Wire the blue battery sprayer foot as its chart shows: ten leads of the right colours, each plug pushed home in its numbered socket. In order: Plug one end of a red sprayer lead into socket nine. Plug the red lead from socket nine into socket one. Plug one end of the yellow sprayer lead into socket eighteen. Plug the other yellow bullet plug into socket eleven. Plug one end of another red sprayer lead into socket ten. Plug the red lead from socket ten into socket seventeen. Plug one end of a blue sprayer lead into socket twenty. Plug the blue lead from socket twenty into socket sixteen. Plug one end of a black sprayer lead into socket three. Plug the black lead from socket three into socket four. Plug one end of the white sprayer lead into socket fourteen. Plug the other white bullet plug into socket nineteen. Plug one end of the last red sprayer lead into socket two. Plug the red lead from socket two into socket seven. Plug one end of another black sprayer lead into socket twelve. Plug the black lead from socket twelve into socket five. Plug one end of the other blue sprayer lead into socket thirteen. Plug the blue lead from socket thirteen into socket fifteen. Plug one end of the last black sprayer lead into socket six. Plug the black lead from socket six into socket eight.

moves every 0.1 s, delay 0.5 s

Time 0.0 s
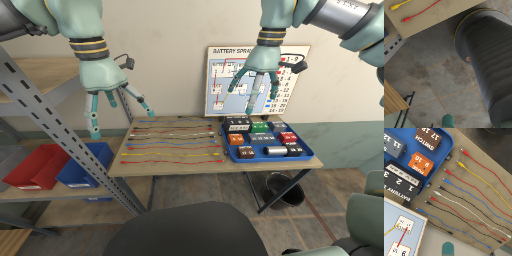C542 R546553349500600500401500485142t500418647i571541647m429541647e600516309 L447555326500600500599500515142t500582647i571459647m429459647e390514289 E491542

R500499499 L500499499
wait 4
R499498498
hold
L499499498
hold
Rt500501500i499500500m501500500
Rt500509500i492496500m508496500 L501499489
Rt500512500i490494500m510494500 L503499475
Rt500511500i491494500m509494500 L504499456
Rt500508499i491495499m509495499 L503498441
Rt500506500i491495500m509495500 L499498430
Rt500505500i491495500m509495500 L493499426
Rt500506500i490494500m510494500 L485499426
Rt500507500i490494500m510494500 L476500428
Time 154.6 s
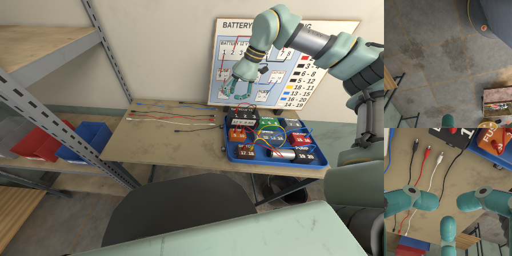C551 R536583363477597499490497401022t500481633i516509633m483510633e604539319 L395552264500600500598500518142t500582647i571459647m429459647e355530220 E490550

R454534494520454510500
R454534494521454510500
R455534494522455511500
R456534494523456511500
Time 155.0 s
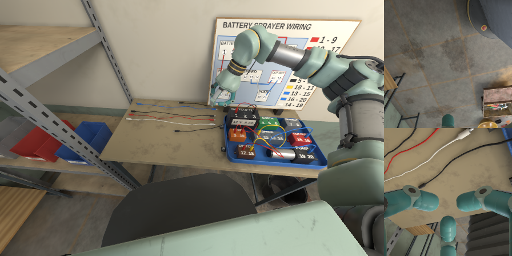C551 R521592361467594499541513410022t500481633i516509633m483510633e599546324 L395552264500600500598500518142t500582647i571459647m429459647e355530220 E490550

R458534494523459510500
R464533495518469508500
R471529496512480505500
R482520497
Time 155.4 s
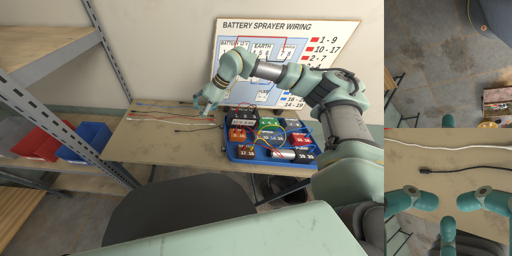C551 R506603360458591498576535445022t500481633i516509633m483510633e593554328 L395552264500600500598500518142t500582647i571459647m429459647e355530220 E490550

hold
hold
hold
hold
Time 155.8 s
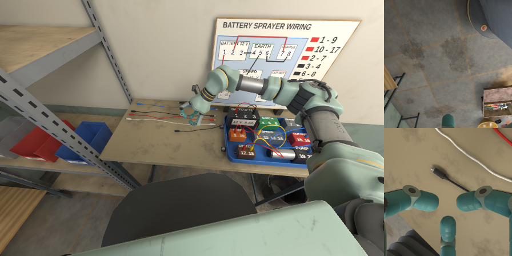C551 R492614358449586498586551494022t500481633i516509633m483510633e586563330 L395552264500600500598500518142t500582647i571459647m429459647e355530220 E490550

hold
hold
R502499500
R503499500
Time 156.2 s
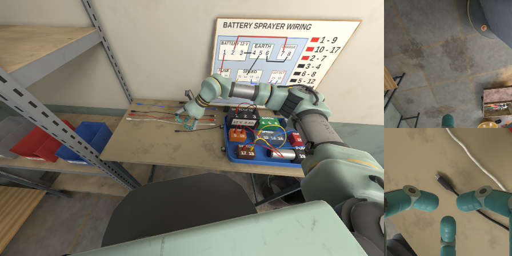C551 R487619358447585498585553503022t500481633i516509633m483510633e583567331 L395552264500600500598500518142t500582647i571459647m429459647e355530220 E490550

hold
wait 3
R492508497
R484518495
R479525493500501500500e481514504
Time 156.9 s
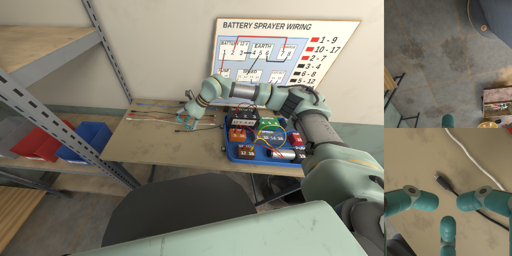C551 R487619358447585498585553503022t500481633i516509633m483510633e583567331 L395552264500600500598500518142t500582647i571459647m429459647e355530220 E490550

R480525494e481512504
R486520495e486511502
R492516496
R497513498
R499512499
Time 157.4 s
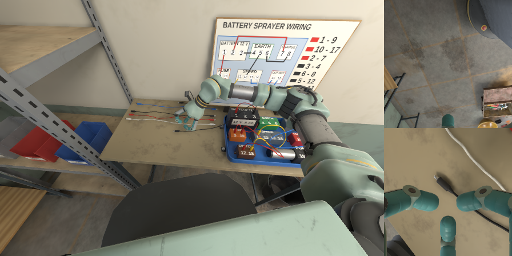C551 R485621357447585498585553503022t500481633i516509633m483510633e581568331 L395552264500600500598500518142t500582647i571459647m429459647e355530220 E490550

R500509499
hold
hold
Rt500504500i497498500m503498500
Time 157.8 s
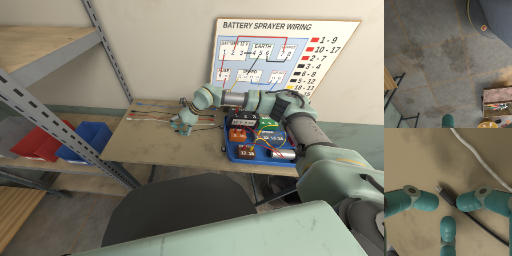C551 R480629356447585498585553502022t500481633i516509633m483510633e577572332 L395552264500600500598500518142t500582647i571459647m429459647e356530220 E490550

Rt500505500i496498500m504498500
Rt500505500i496498500
Rt500504500i496498500m504498500
Rt500504500i496498500m504498500
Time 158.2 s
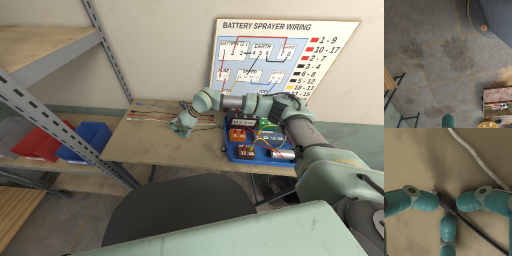C551 R479632356447585498585553502022t500481633i516509632m484509632e576574332 L395552264500600500598500518142t500582647i571459647m429459647e355531220 E490550

Rt500502500i496498500m504498500
Rt500499500i496498500m504498500
Rt500500499i499500499m501500499
Rt500503498i496498497m504498497
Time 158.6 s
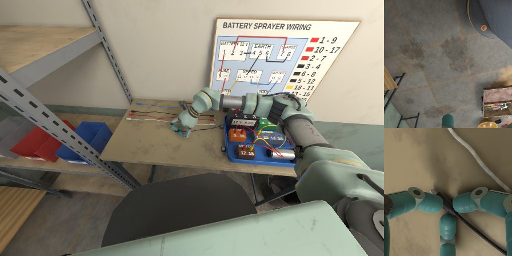C551 R480632356447585498585553502013t500485633i513507632m487507632e576574332 L395553264500600500598500518142t500582647i571459647m429459647e355531220 E490550

Rt500504498i496498496m504498496
hold
hold
R501494499m505498497
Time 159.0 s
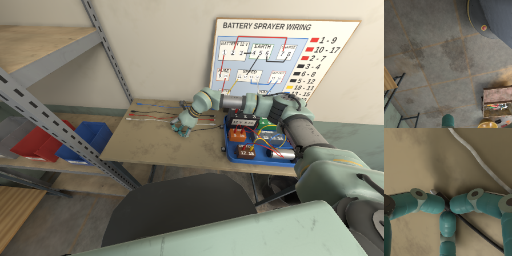C551 R480632356447585498585553502008t500487633i510505633m490506633e576574332 L395552264500600500598500518142t500582647i571459647m429459647e355531220 E490550

R501489499t500501500i496498497
R502481499i495498497m505498497
R504476499t500501500i494498496
R505472499t500503498i494497496m505497496
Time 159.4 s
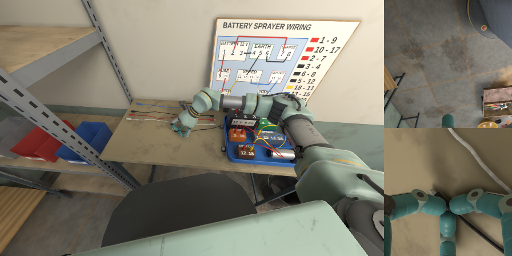C551 R479632356447585498585553502006t500489631i509505632m490505632e576574332 L395552264500600500598500518142t500582647i571459647m429459647e355531220 E490550

R506472499
R505479499
R503488499t500503499
hold
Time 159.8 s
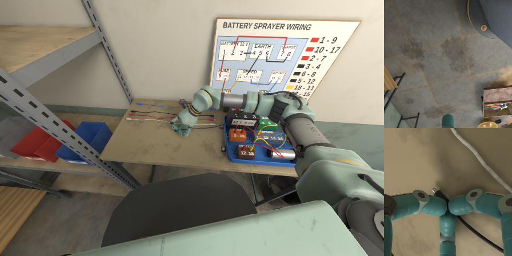C551 R480629356447585498585553502004t500490631i509504632m491505632e576573332 L395552264500600500598500518142t500582647i571459647m429459647e355531220 E490550

hold
Rm506497496
hold
R505491500497505500500i494498497
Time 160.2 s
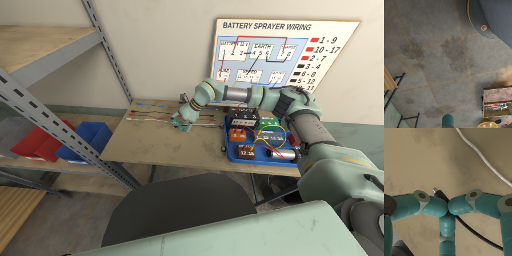C551 R481622356447585498585553502004t500491630i509504632m491504632e578568332 L395552264500600500598500518142t500582647i571459647m429459647e355531220 E490550

R512479500492513499500
R525466501486523499500
R540458502480533498500i494498496
R554455503476539497500m506498496
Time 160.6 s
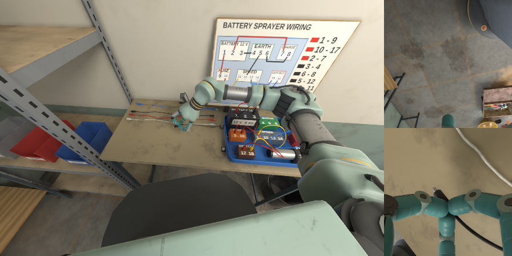C551 R481621356447585498585553502002t500492630i509503632m491504631e578568332 L395553264500600500598500518142t500582647i571459647m429459647e355531220 E490550

R562455504474543497500
R565455504473544497500
R566456505474545497500
R566456504474545497500
